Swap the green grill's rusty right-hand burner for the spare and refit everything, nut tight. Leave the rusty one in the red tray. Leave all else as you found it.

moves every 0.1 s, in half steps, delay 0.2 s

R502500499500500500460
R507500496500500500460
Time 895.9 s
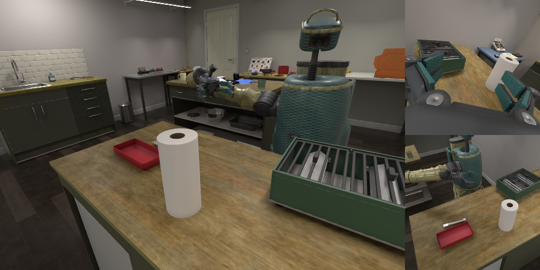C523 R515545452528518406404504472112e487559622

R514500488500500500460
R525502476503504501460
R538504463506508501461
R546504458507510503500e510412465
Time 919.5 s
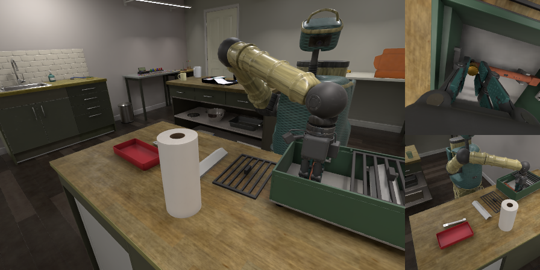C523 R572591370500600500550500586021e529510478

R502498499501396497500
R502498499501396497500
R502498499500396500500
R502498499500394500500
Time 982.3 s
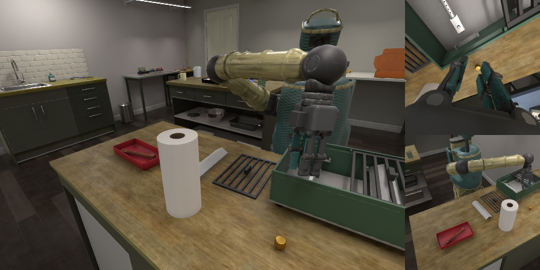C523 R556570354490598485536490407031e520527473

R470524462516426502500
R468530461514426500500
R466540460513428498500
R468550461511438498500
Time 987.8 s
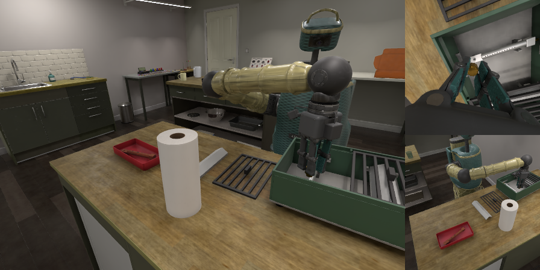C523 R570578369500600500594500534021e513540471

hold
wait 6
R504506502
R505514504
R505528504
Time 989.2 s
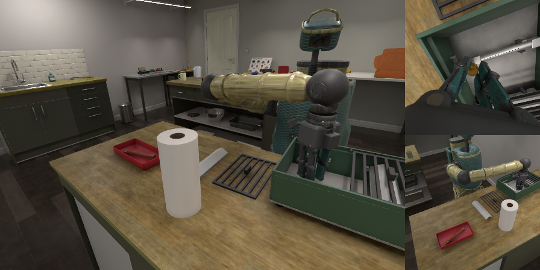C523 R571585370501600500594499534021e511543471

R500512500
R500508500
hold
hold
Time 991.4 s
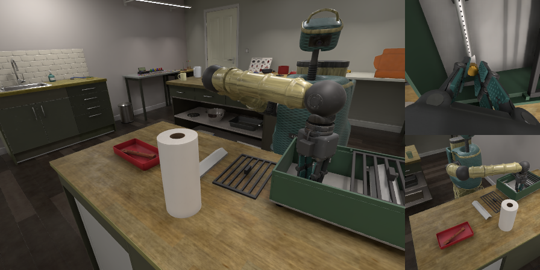C523 R572590370500600499519499402021e515532475

R498504501502606499500
R498504501500608500500
R498504501501608502500
R498504501502606499500
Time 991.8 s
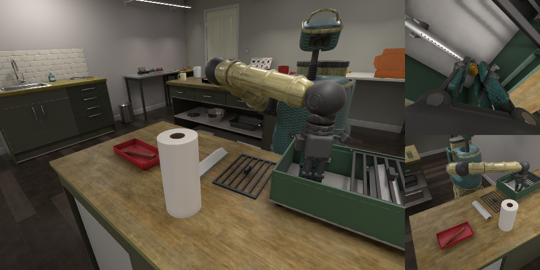C523 R572590370500600499444499417021e518524476

R498504501500606500500
R498504501500606500500e535456506
R498504501502606499500
R498504501502606499500
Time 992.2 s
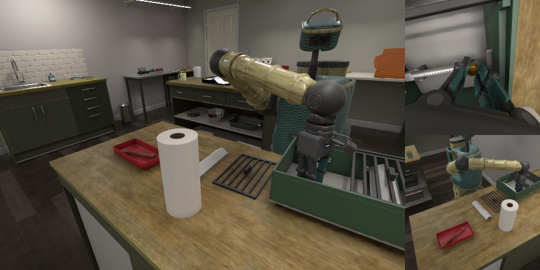C523 R572590370500600499402500480021e524516478

R498504501502606499500
R498504501502606499500
R498504501500606500500e548456504
R498504501500606500500
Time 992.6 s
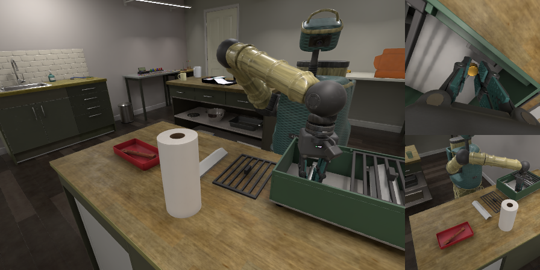C523 R572590370500600500416500554021e532507479

R498504501500606500500
R498504501500606500500
R498504501500606500500e562460503
R498504501500606500500
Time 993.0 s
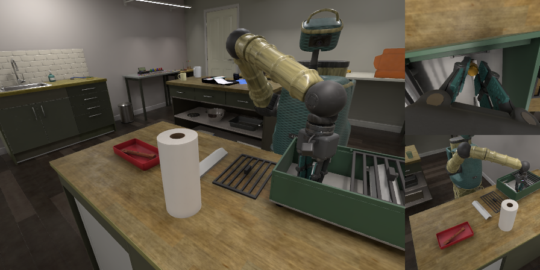C523 R572590370500600500478500598021e543499480

R498504501500606500500
R498504501500602500500
R498504501501584502500e538484499
R498504501501562502500e502500499
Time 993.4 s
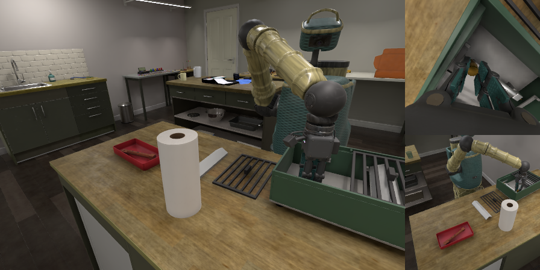C523 R572590370501600500544500590021e556491481

R497504502500534500500
hold
hold
R498504501501502502500
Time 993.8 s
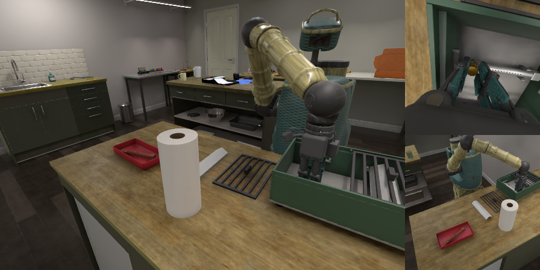C523 R572590370501600500567500574021e556491481

hold
hold
R498502501500500500513e489506498
R500500500500496500500e475512498
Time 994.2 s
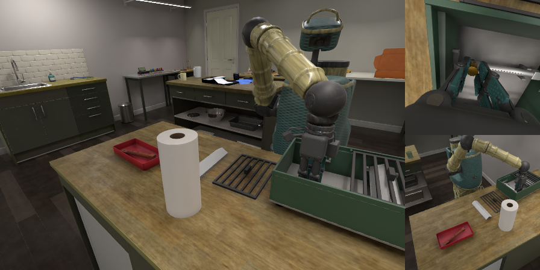C523 R572590370501600500568500573021e556491481

R502500499501474502500e440532496
R502498499501448502500e423546495
R500500500500420500500
R500500500500400500500
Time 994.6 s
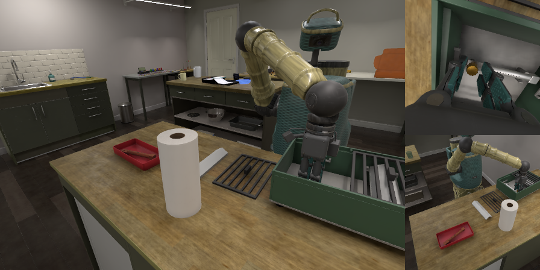C523 R572590370500600500546500589034e545497480

R503500501500390500500
R500502500502388499500
R500502500502388499500
R500500500500388500500
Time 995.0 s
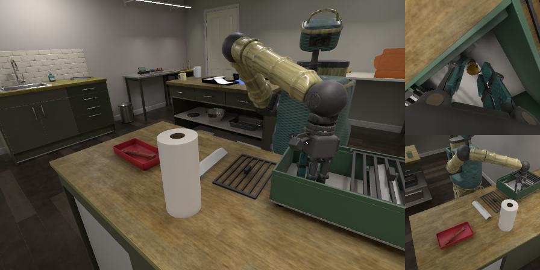C523 R572590370500600500467500594034e533507479

R503500501500388500500
R500500500500390500500e471534493
R500500500500396500500e481524496
R501500502500404500500
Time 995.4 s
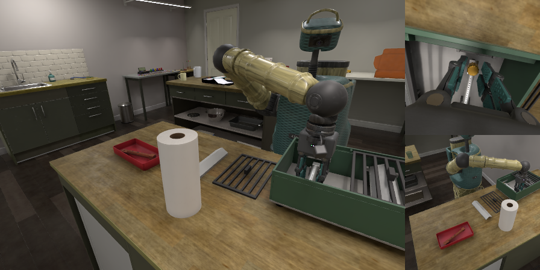C523 R572590370500600500408500540034e525516477

R503500501500402500500
R499500498500394500500
R500502500500392500500
R500500500500392500500
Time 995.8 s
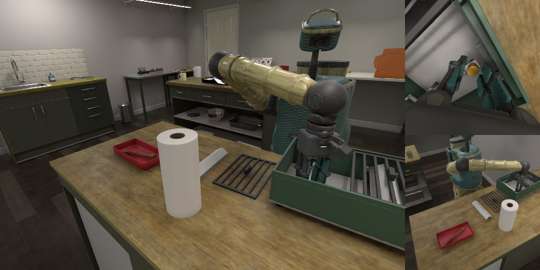C523 R572590370500600500403500476034e520523476

R500500500500394500500
R500500500500394500500
R503500501500394500500
R502500499500394500500
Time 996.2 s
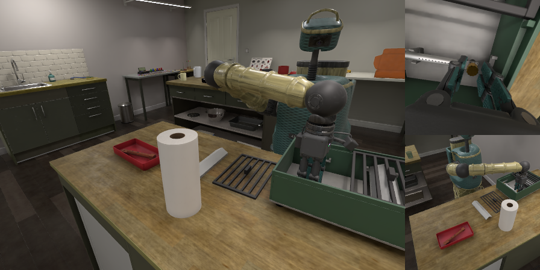C523 R572590370500600500449500414034e515531475

R500502500500394500500
R500500500500394500500
R501500502500392500500
R500500500498392501500
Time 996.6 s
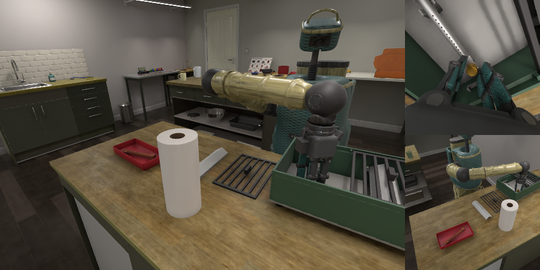C523 R572590370500600500526500403034e512539473

R500502500500394500500
R500500500500394500500
R502500499500398500500
R500498500498414501500
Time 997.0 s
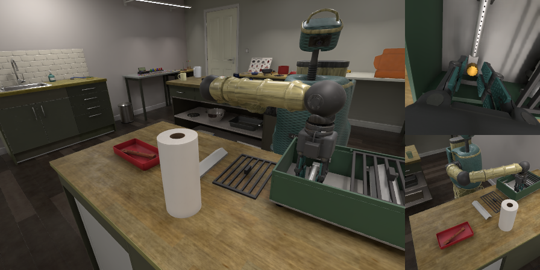C523 R572590370501600500587499451034e510545471

R501500502500436500500
R501500502501466502500
hold
hold
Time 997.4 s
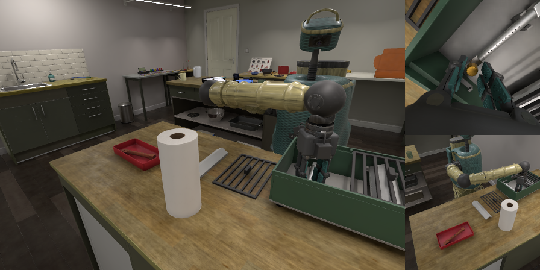C523 R572590370500600500600500497034e510548470

R500500500500500500500
hold
hold
hold
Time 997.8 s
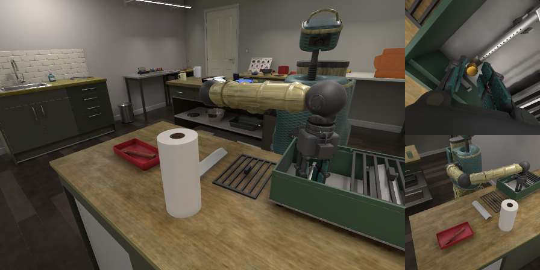C523 R572590370500600500600500497034e510548470

R500500500500500500466
R499500498500504500500
R499500498500526500500
R500500500500552500500
R500500500500578500500
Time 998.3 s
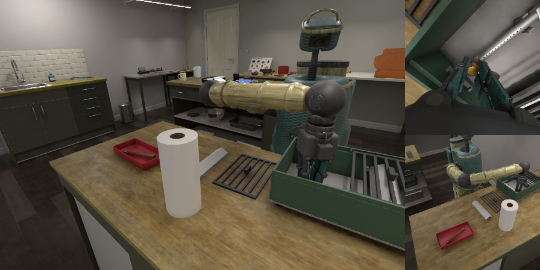C523 R571590370500600500599500490021e510547470

R500500500500596500500
R500500500500604500500
R500500500500606500500
R500500500500608500500
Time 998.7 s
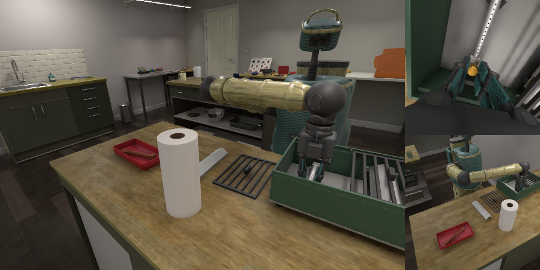C523 R572590370500600500565500424021e511542472

R500500500500606500500
R500500500500606500500
R500500500500606500500
R500500500500606500500
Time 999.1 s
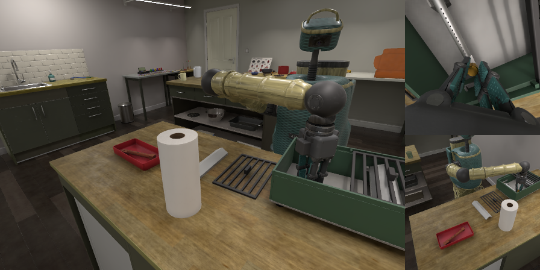C523 R572590370500600500491500400021e513536474

R500500500500606500500
R500500500500608500500
R500500500500608500500
R500500500500608500500
